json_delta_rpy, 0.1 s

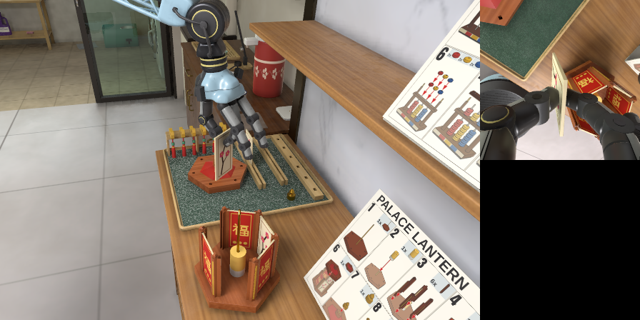R 684 -251 1081, 4 -13 -99, 16 -98 14, 0, tips 0 -11 175, 30 98 175, 0 9 177, -30 94 177. Base. Camera 174 -806 1533, 59 57 -57, 71 -70 3

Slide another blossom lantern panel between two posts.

{"arm": {"position": {"x": -19.3, "y": -18.9, "z": 2.2}, "rotation": {"roll": -0.1, "pitch": 0.6, "yaw": -0.3}}}
